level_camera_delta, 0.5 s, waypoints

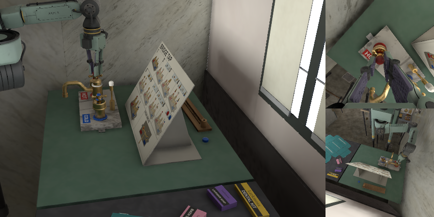R -256 561 1393, 0 100 0, 88 0 -48, 19. Base. Camera 1456, 1 46 89, 100 -2 0

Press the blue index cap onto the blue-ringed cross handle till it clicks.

R500495500500500500510 B500500500
